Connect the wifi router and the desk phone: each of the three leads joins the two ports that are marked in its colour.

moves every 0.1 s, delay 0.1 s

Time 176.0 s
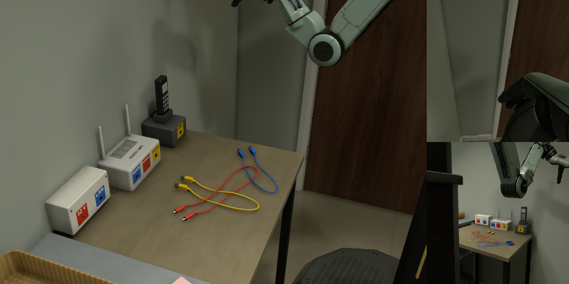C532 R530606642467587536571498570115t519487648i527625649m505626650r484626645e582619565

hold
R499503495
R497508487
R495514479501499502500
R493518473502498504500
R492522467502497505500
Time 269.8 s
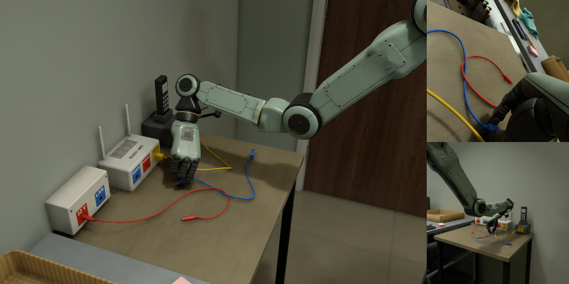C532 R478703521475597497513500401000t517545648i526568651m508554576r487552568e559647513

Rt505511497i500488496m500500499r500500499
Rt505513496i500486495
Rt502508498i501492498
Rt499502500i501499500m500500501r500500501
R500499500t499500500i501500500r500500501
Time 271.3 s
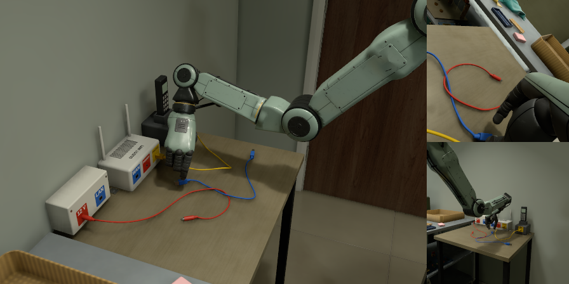C532 R480695521492599508489507401010t518535648i521578650m508552585r487549577e559647511

R500497499504515492500m500500503
R500497499504516492500m500501502r500500501
R500497500504516493500m500501502
R500497500505516493500
R500498499505517493500
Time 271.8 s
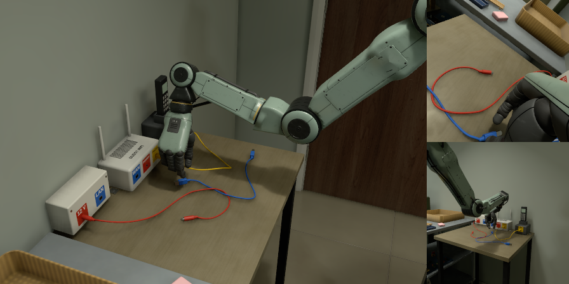C532 R480693522512598515461519410010t519536648i521577650m508552589r487548580e558647509

R501498499504517494500
R501498500504517495500
R501498501504517496500
R501498500504517496500
R501497500505517496500
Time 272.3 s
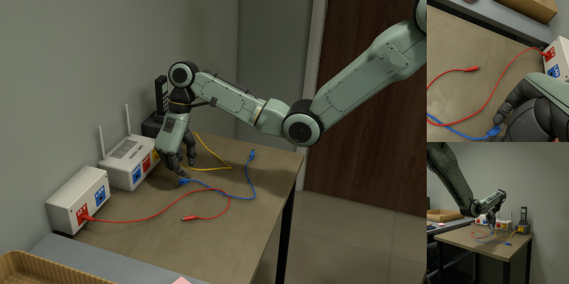C532 R482692522528595516437531429010t519536648i521577650m508553590r487548580e558648507

R501498500505517496500
R501498501504517497500
R501498501504518498500
R502498501504518499500
R502499500504518499500
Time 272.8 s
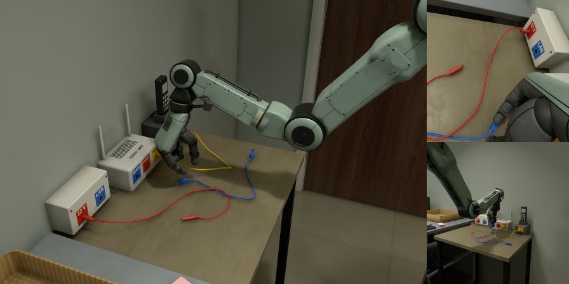C532 R483691522539591512420540456010t519536648i521577650m508553590r487548580e560650504

R502499500504518499500
R502499501504517500500
R503498501504517501500
R503498501503518501500
R503499501503518501500
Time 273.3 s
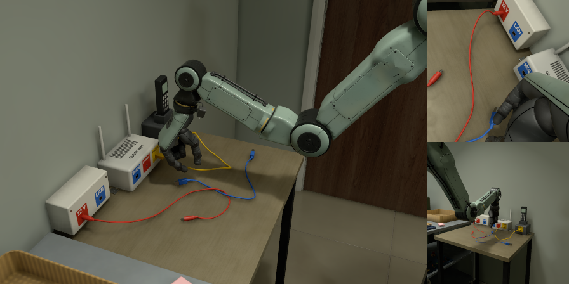C532 R484690522543590505410543489010t519536648i521577650m508553590r487548580e563653501

R503499501503518502500
R503499500503518503500
R503499500503517503500
R504499501503517503500
R503499501503518504500
